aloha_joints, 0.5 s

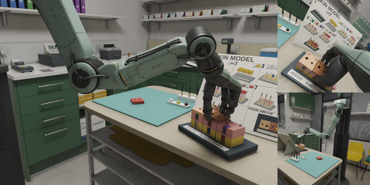R joints 61 16 98 25 -85 -39, 438 -438 98, 2 0 -100, 95 -31 2, 55, tips 20 14 149, 31 89 150, 8 88 150, -14 51 67. Torso joints 746. Base. Camera -218 -681 347, 71 65 -27, 67 -74 1
[1.067, 0.283, 1.707, 0.441, -1.483, -0.678, 0.48, 0.020, 0.014, 0.149, 0.031, 0.089, 0.150, 0.008, 0.088, 0.150, -0.014, 0.051, 0.067, 0.746, 0.000, 0.000, 0.000]

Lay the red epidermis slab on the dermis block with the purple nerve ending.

[1.067, 0.283, 1.707, 0.441, -1.482, -0.678, 0.66, 0.020, 0.007, 0.149, 0.031, 0.101, 0.150, 0.008, 0.101, 0.150, -0.013, 0.049, 0.076, 0.746, 0.000, 0.000, 0.000]
